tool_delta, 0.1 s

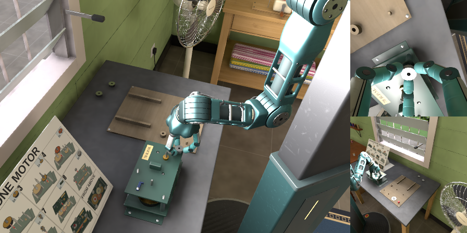R 85 795 676, 0 100 0, 30 0 -95, 24, tips 0 -20 152, 17 10 152, -18 10 152. Base. Camera 892, 6 70 71, 100 -9 0

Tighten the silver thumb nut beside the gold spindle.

R500500500500500500504t500498500i501501500m498501500 B500500500
